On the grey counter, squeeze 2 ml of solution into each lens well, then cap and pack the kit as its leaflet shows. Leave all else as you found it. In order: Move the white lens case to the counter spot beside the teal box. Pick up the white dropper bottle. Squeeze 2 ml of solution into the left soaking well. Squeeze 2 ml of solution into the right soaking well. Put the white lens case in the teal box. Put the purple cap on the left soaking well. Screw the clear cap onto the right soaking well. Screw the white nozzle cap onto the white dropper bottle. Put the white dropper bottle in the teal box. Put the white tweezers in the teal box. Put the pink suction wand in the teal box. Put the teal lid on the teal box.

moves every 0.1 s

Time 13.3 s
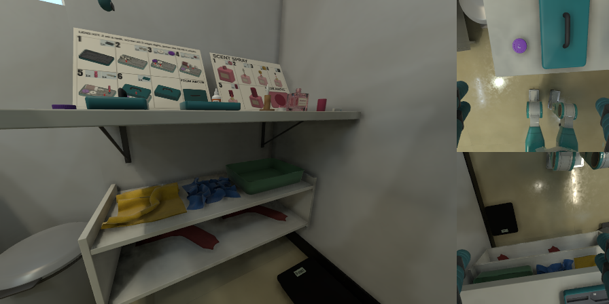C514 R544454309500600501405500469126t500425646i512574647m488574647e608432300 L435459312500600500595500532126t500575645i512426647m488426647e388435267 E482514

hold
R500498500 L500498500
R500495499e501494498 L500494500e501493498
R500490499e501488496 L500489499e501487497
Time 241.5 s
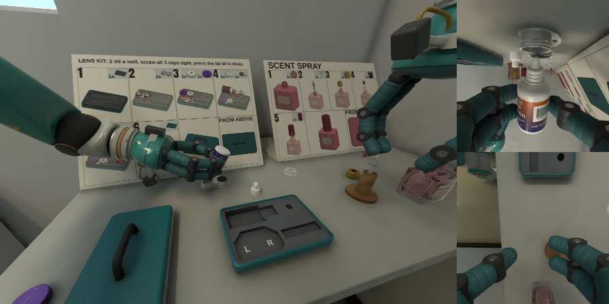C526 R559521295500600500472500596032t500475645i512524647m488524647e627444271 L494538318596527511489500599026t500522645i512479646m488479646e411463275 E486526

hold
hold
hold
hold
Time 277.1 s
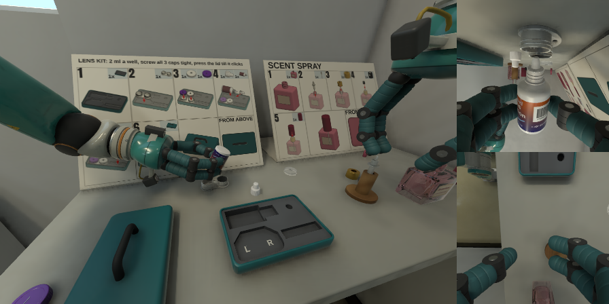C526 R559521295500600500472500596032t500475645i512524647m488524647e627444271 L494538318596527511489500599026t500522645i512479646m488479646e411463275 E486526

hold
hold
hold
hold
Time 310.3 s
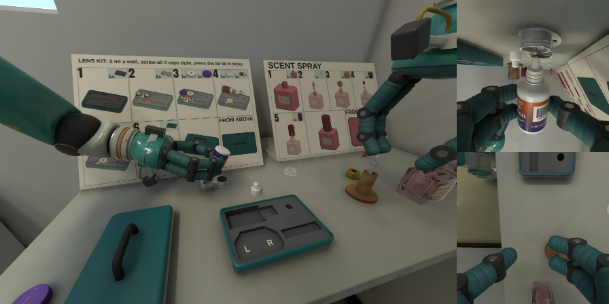C526 R559521295500600500472500596032t500475645i512524647m488524647e627444271 L494538318596527511489500599026t500522645i512479646m488479646e411463275 E486526

hold
hold
hold
hold
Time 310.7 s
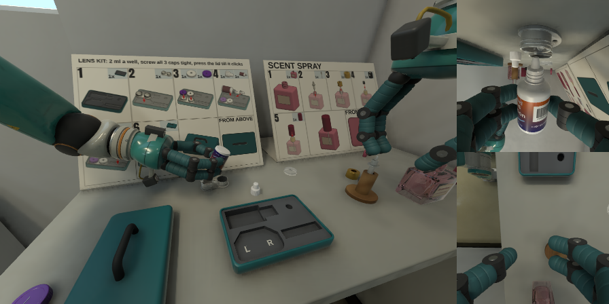C526 R559521295500600500472500596032t500475645i512524647m488524647e627444271 L494538318596527511489500599026t500522645i512479646m488479646e411463275 E486526

hold
hold
hold
hold
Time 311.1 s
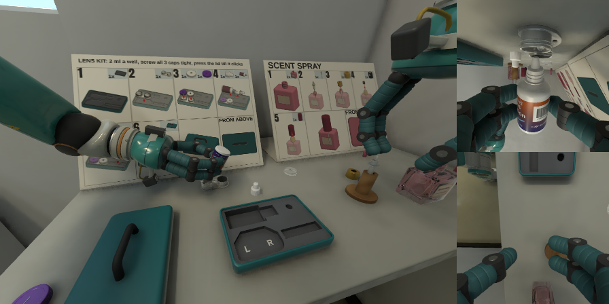C526 R559521295500600500472500596032t500475645i512524647m488524647e627444271 L494538318596527511489500599026t500522645i512479646m488479646e411463275 E486526

hold
hold
hold
hold
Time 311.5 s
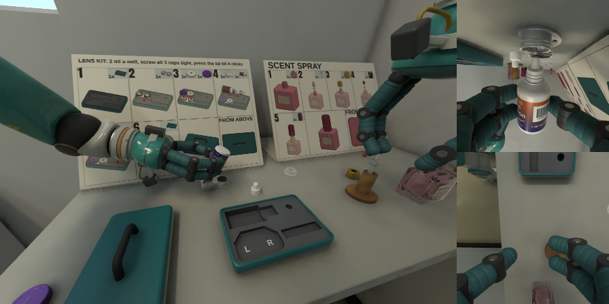C526 R559521295500600500472500596032t500475645i512524647m488524647e627444271 L494538318596527511489500599026t500522645i512479646m488479646e411463275 E486526

hold
hold
hold
hold
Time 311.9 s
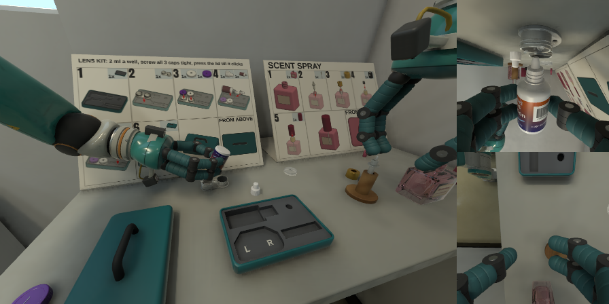C526 R559521295500600500472500596032t500475645i512524647m488524647e627444271 L494538318596527511489500599026t500522645i512479646m488479646e411463275 E486526

hold
hold
hold
hold
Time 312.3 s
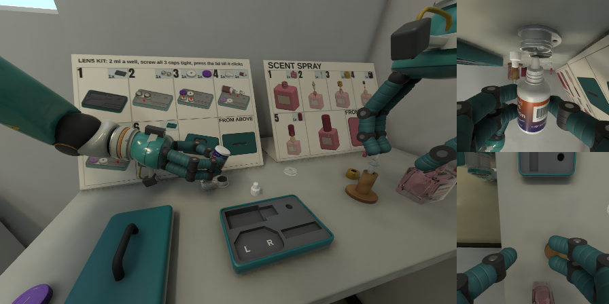C526 R559521295500600500472500596032t500475645i512524647m488524647e627444271 L494538318596527511489500599026t500522645i512479646m488479646e411463275 E486526

hold
hold
hold
hold
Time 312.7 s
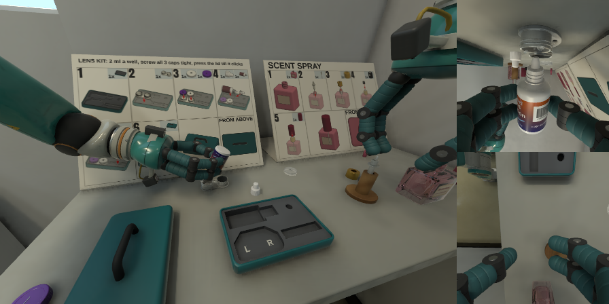C526 R559521295500600500472500596032t500475645i512524647m488524647e627444271 L494538318596527511489500599026t500522645i512479646m488479646e411463275 E486526

hold
hold
hold
hold
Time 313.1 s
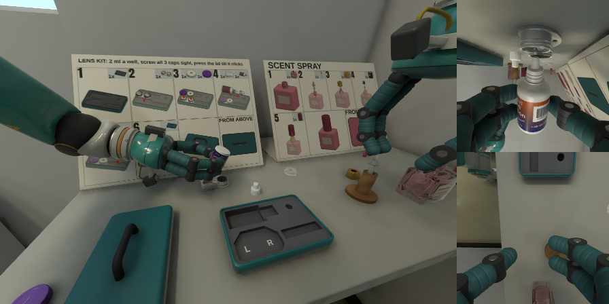C526 R559521295500600500472500596032t500475645i512524647m488524647e627444271 L494538318596527511489500599026t500522645i512479646m488479646e411463275 E486526

hold
hold
hold
hold
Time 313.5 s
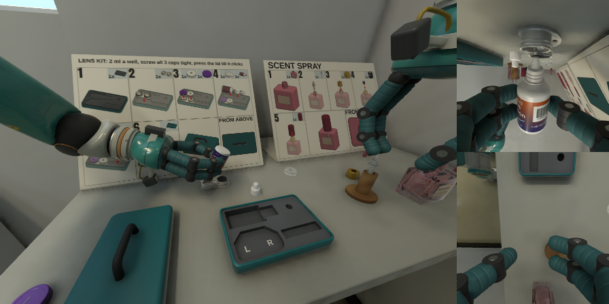C526 R559521295500600500472500596032t500475645i512524647m488524647e627444271 L494538318596527511489500599026t500522645i512479646m488479646e411463275 E486526

hold
hold
hold
hold
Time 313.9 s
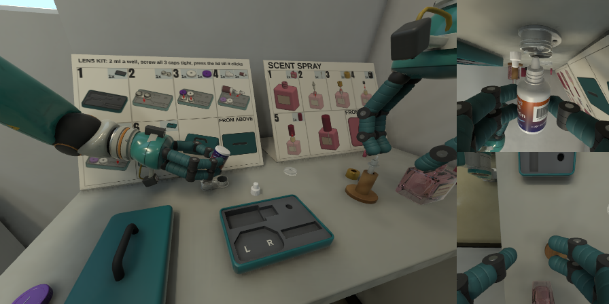C526 R559521295500600500472500596032t500475645i512524647m488524647e627444271 L494538318596527511489500599026t500522645i512479646m488479646e411463275 E486526

hold
hold
hold
hold
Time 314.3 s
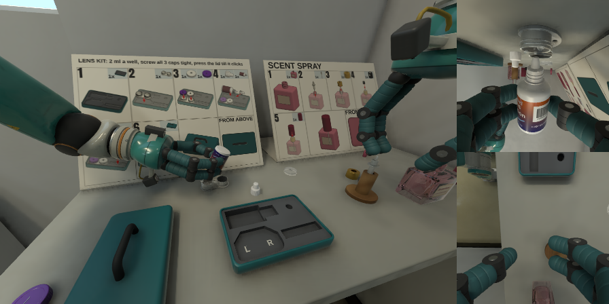C526 R559521295500600500472500596032t500475645i512524647m488524647e627444271 L494538318596527511489500599026t500522645i512479646m488479646e411463275 E486526

hold
hold
hold
hold
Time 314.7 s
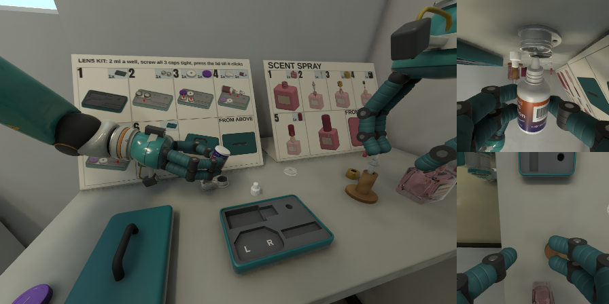C526 R559521295500600500472500596032t500475645i512524647m488524647e627444271 L494538318596527511489500599026t500522645i512479646m488479646e411463275 E486526

hold
hold
hold
hold
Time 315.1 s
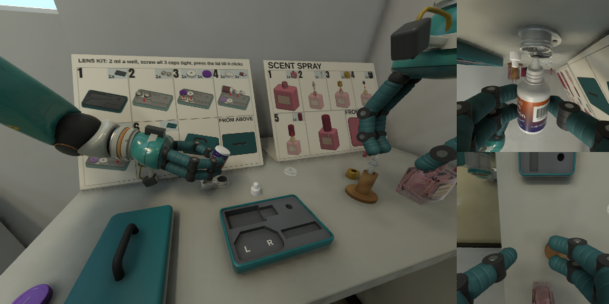C526 R559521295500600500472500596032t500475645i512524647m488524647e627444271 L494538318596527511489500599026t500522645i512479646m488479646e411463275 E486526

hold
hold
hold
hold
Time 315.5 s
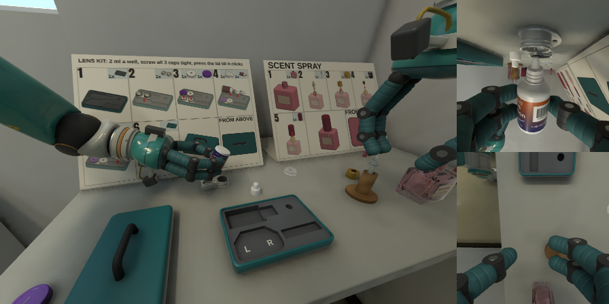C526 R559521295500600500472500596032t500475645i512524647m488524647e627444271 L494538318596527511489500599026t500522645i512479646m488479646e411463275 E486526

hold
hold
hold
hold
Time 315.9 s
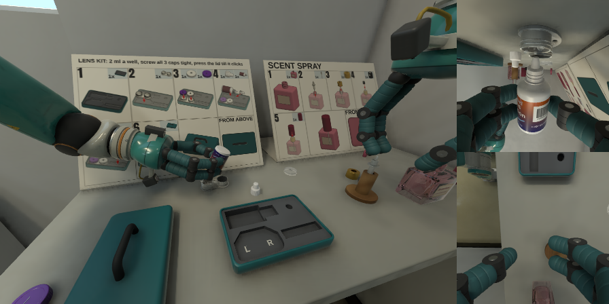C526 R559521295500600500472500596032t500475645i512524647m488524647e627444271 L494538318596527511489500599026t500522645i512479646m488479646e411463275 E486526

hold
hold
hold
hold
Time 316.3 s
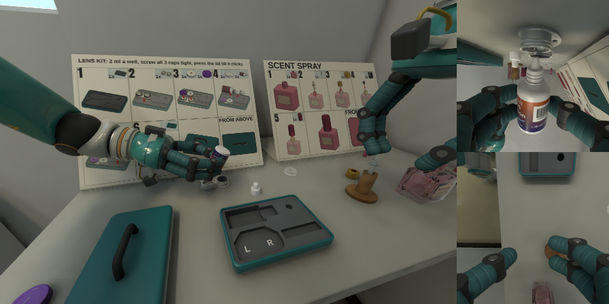C526 R559521295500600500472500596032t500475645i512524647m488524647e627444271 L494538318596527511489500599026t500522645i512479646m488479646e411463275 E486526

hold
hold
hold
hold
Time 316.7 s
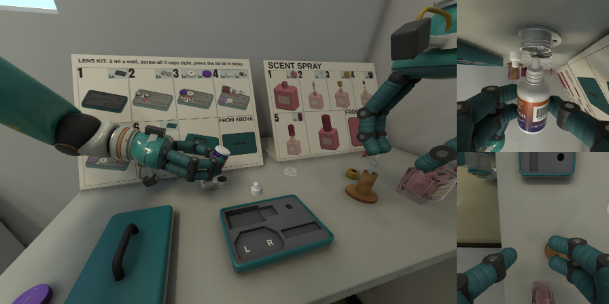C526 R559521295500600500472500596032t500475645i512524647m488524647e627444271 L494538318596527511489500599026t500522645i512479646m488479646e411463275 E486526

hold
hold
hold
hold
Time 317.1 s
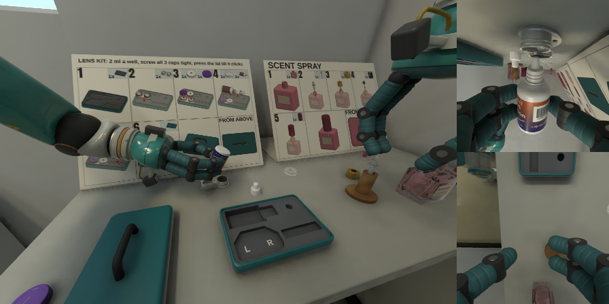C526 R559521295500600500472500596032t500475645i512524647m488524647e627444271 L494538318596527511489500599026t500522645i512479646m488479646e411463275 E486526

hold
hold
hold
hold
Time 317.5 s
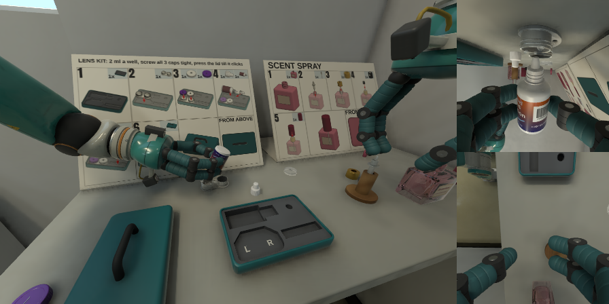C526 R559521295500600500472500596032t500475645i512524647m488524647e627444271 L494538318596527511489500599026t500522645i512479646m488479646e411463275 E486526

hold
hold
hold
hold
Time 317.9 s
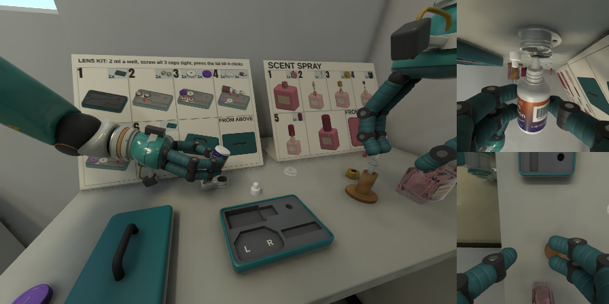C526 R559521295500600500472500596032t500475645i512524647m488524647e627444271 L494538318596527511489500599026t500522645i512479646m488479646e411463275 E486526

hold
hold
hold
hold
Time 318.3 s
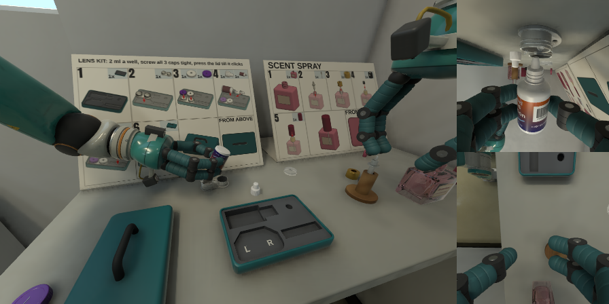C526 R559521295500600500472500596032t500475645i512524647m488524647e627444271 L494538318596527511489500599026t500522645i512479646m488479646e411463275 E486526

hold
hold
hold
hold
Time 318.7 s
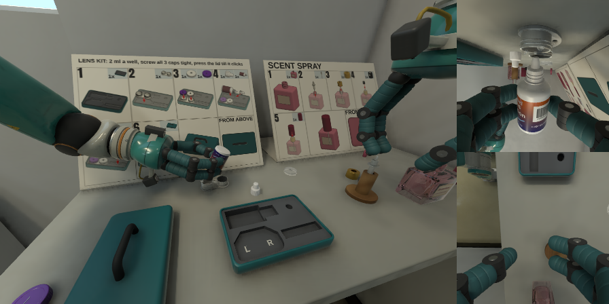C526 R559521295500600500472500596032t500475645i512524647m488524647e627444271 L494538318596527511489500599026t500522645i512479646m488479646e411463275 E486526

hold
hold
hold
hold
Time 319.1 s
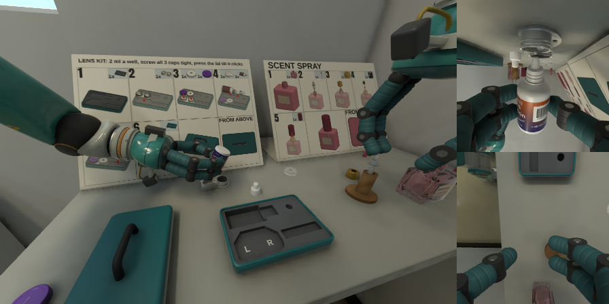C526 R559521295500600500472500596032t500475645i512524647m488524647e627444271 L494538318596527511489500599026t500522645i512479646m488479646e411463275 E486526

hold
hold
hold
hold
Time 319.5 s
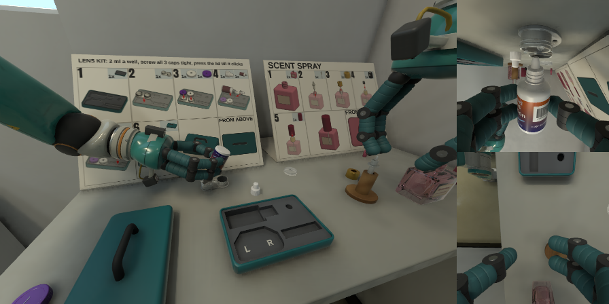C526 R559521295500600500472500596032t500475645i512524647m488524647e627444271 L494538318596527511489500599026t500522645i512479646m488479646e411463275 E486526

hold
hold
hold
hold
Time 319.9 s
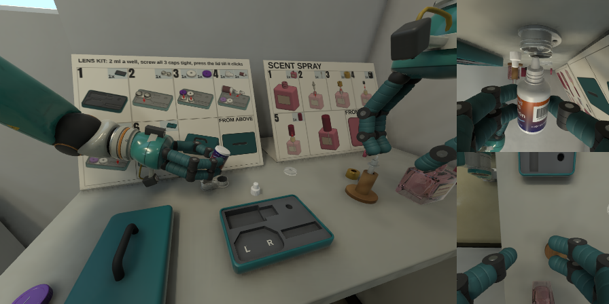C526 R559521295500600500472500596032t500475645i512524647m488524647e627444271 L494538318596527511489500599026t500522645i512479646m488479646e411463275 E486526

hold
hold
hold
hold
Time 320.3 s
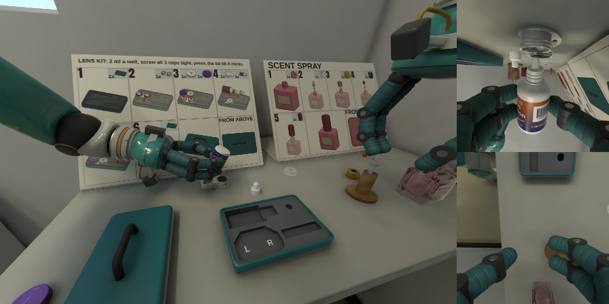C526 R559521295500600500472500596032t500475645i512524647m488524647e627444271 L494538318596527511489500599026t500522645i512479646m488479646e411463275 E486526

hold
hold
hold
hold
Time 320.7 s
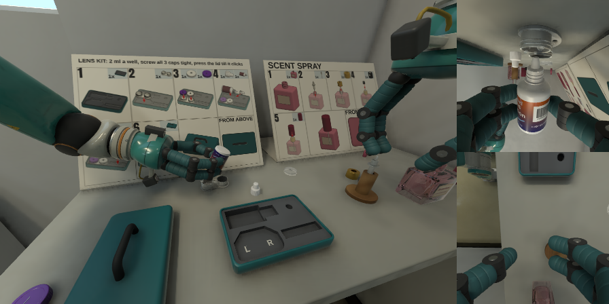C526 R559521295500600500472500596032t500475645i512524647m488524647e627444271 L494538318596527511489500599026t500522645i512479646m488479646e411463275 E486526

hold
hold
hold
hold
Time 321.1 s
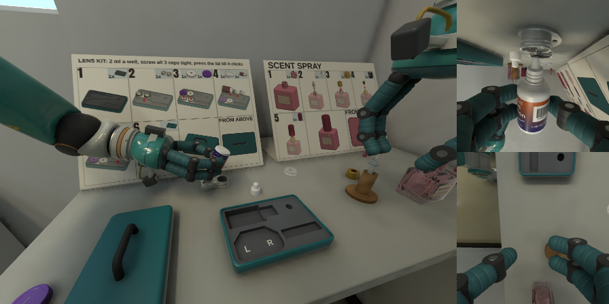C526 R559521295500600500472500596032t500475645i512524647m488524647e627444271 L494538318596527511489500599026t500522645i512479646m488479646e411463275 E486526

hold
hold
hold
hold
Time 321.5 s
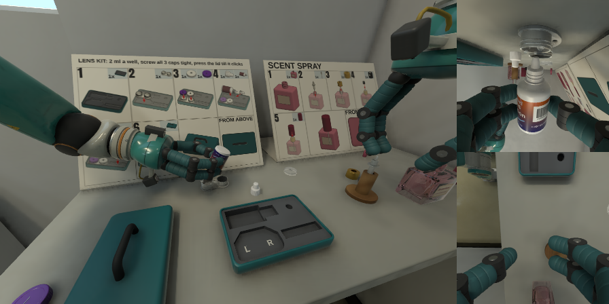C526 R559521295500600500472500596032t500475645i512524647m488524647e627444271 L494538318596527511489500599026t500522645i512479646m488479646e411463275 E486526

hold
hold
hold
hold
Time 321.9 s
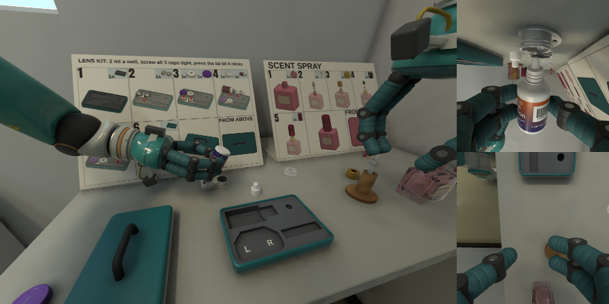C526 R559521295500600500472500596032t500475645i512524647m488524647e627444271 L494538318596527511489500599026t500522645i512479646m488479646e411463275 E486526

hold
hold
hold
hold
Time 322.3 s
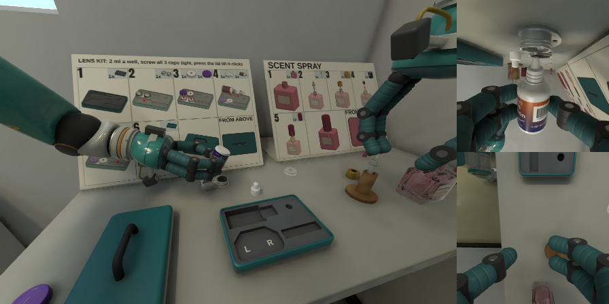C526 R559521295500600500472500596032t500475645i512524647m488524647e627444271 L494538318596527511489500599026t500522645i512479646m488479646e411463275 E486526

hold
hold
hold
hold
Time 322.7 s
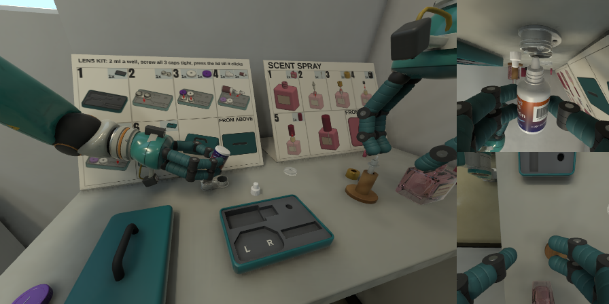C526 R559521295500600500472500596032t500475645i512524647m488524647e627444271 L494538318596527511489500599026t500522645i512479646m488479646e411463275 E486526

hold
hold
hold
hold
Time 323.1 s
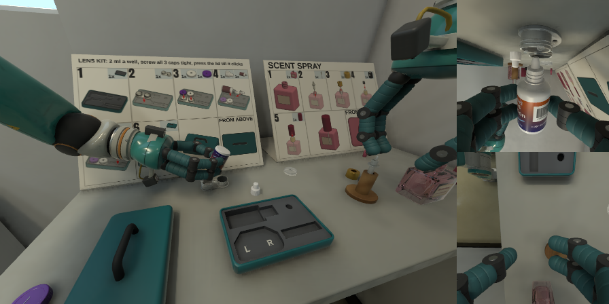C526 R559521295500600500472500596032t500475645i512524647m488524647e627444271 L494538318596527511489500599026t500522645i512479646m488479646e411463275 E486526

hold
hold
hold
hold
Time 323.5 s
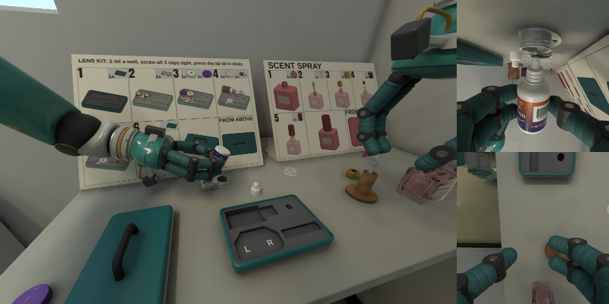C526 R559521295500600500472500596032t500475645i512524647m488524647e627444271 L494538318596527511489500599026t500522645i512479646m488479646e411463275 E486526

hold
hold
hold
hold
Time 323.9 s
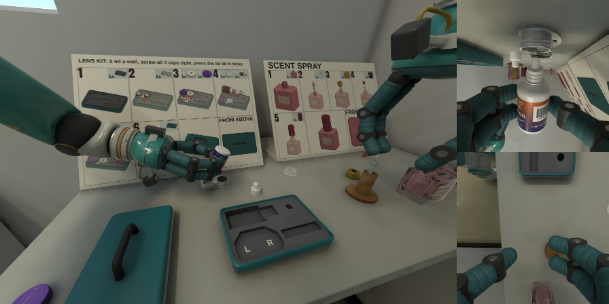C526 R559521295500600500472500596032t500475645i512524647m488524647e627444271 L494538318596527511489500599026t500522645i512479646m488479646e411463275 E486526

hold
hold
hold
hold
